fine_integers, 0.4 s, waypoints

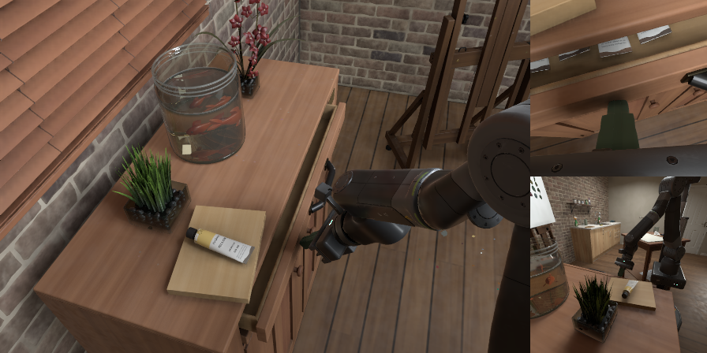R 445 -319 886, 62 -13 -77, -21 -98 0, 0. Camera 318 196 1634, 26 -65 -72, -94 -33 -5
44543,-31881,88556,28751,-3015,10332,0

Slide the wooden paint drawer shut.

48568,-31878,88575,28731,-3007,10420,0
